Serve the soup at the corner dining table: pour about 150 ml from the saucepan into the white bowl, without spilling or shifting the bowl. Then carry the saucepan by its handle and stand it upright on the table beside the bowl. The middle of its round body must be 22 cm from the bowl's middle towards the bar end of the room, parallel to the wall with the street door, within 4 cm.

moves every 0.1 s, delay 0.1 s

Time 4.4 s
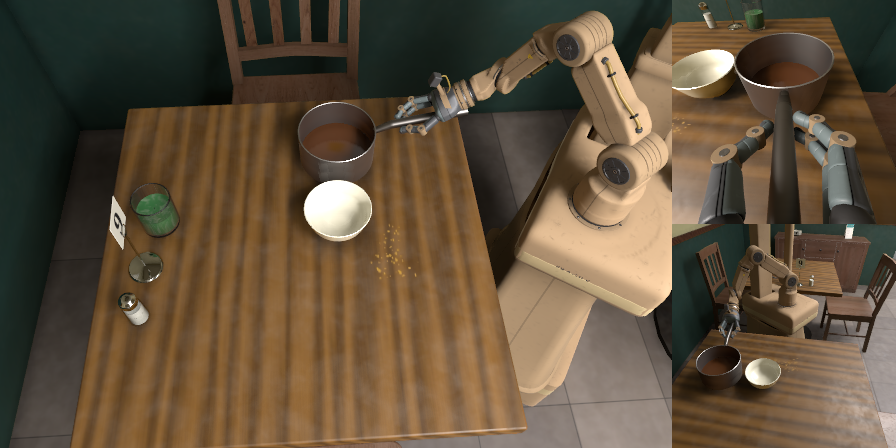C559 R540734457413547486484501599016t500483623i510516623m490511623e607664441

Rm500496500
Rm500495500
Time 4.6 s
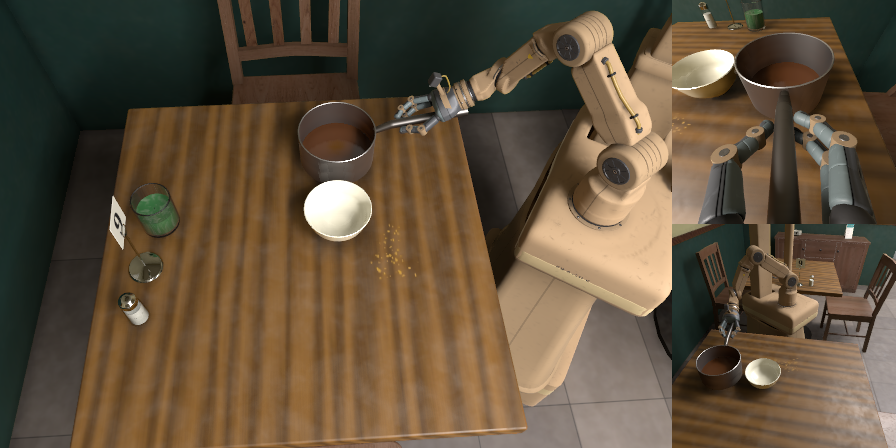C559 R540734457413547486484501599016t500483623i510517623m490509623e607664441

Rm500495500
Rt500502500i500499500m500499500
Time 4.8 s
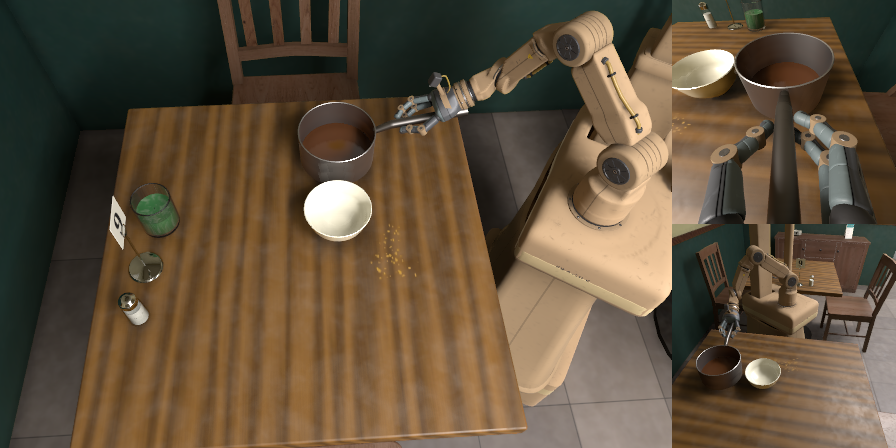C559 R540734457413547486484501599015t500483623i510517623m490508623e607664441

Rt500511496i500492498m500493497
Rt500520491i500485495m500486493
Rt500524487i500481492m500482490
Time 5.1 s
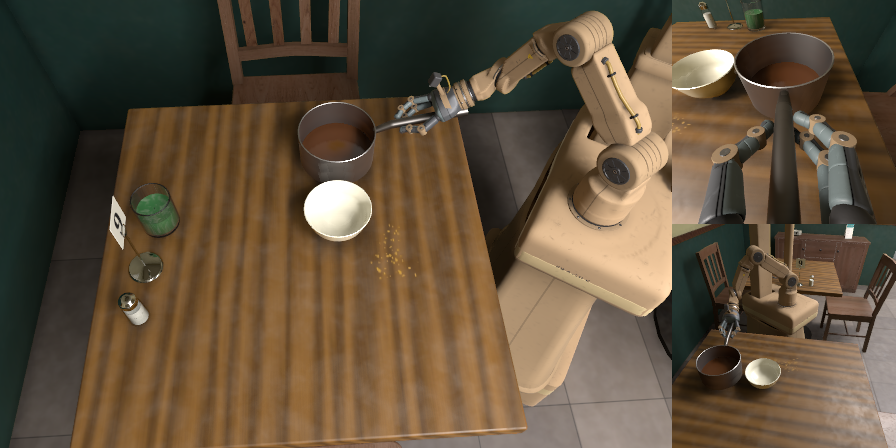C559 R540734457413547486484501599012t500485622i510515623m490507623e607664441

Rt500521489i500484493m500485492
Rt500516493i500487495m500490495
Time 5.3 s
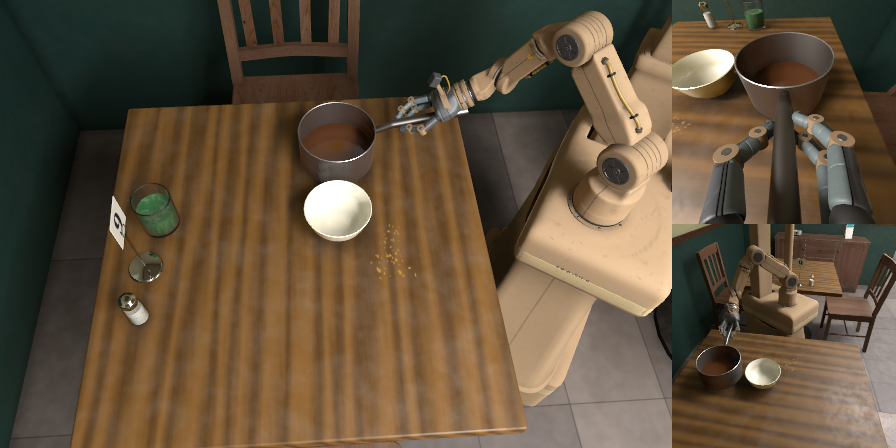C559 R540735456413547486484501599009t500486622i510514623m490505622e607664441

hold
R500500500
R500497500e500497501
